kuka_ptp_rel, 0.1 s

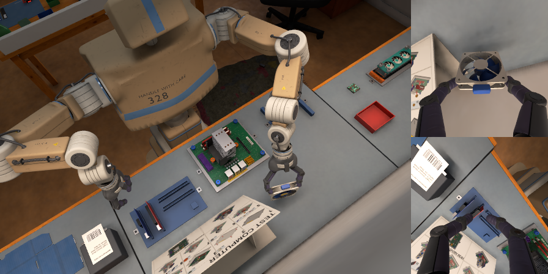R joints 131 53 -113 129 -84 24 27, 310 -330 991, 0 0 -100, -71 70 0, 24, tips 0 -21 146, 0 20 147. L joints 106 15 -110 75 -57 -2 42, 579 131 940, 44 -16 -88, 35 94 1, 84, tips 0 54 146, 0 -47 146. Torso joints 470. Base. Camera 711 -184 1866, -43 19 -88, 55 83 -8

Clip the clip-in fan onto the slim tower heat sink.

R: PTP_REL {A1 0.02, A2 -0.03, A3 0.01, A4 -0.05, A5 -0.02, A6 0.04, A7 -0.03}
R: GRIP(24.1)
L: PTP_REL {A1 1.63, A2 1.26, A3 1.16, A4 4.12, A5 -0.22, A6 1.43, A7 -2.16}
L: GRIP(69.7)
